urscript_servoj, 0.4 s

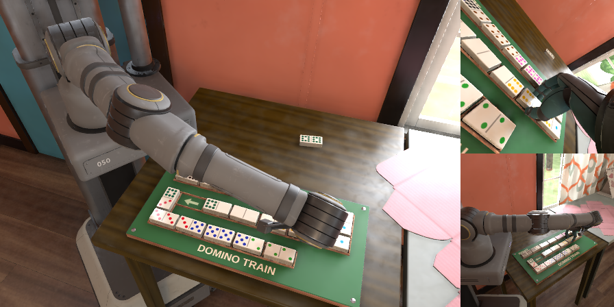R joints 3 87 64 39 -31 83 -103, 517 232 32, 0 0 -100, -64 77 0, 23, tips 13 22 105, 17 58 105, 3 58 105. Torso joints 504. Base. Camera 768 -93 637, -60 37 -71, 54 84 -2
servoj([0.0508, 1.5268, 1.1219, 0.6869, -0.5382, 1.4430, -1.8057])
rq_move(182)
set_thumb([0.013, 0.022, 0.105])
set_index([0.017, 0.058, 0.105])
set_middle([0.003, 0.058, 0.105])
set_torso([0.504])
set_base([0.000, 0.000, 0.0000])

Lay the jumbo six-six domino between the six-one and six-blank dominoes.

servoj([0.0538, 1.5266, 1.1213, 0.6904, -0.5382, 1.4416, -1.8063])
rq_move(172)
set_thumb([0.013, 0.021, 0.105])
set_index([0.017, 0.060, 0.105])
set_middle([0.003, 0.060, 0.105])
set_base([0.000, 0.000, 0.0001])
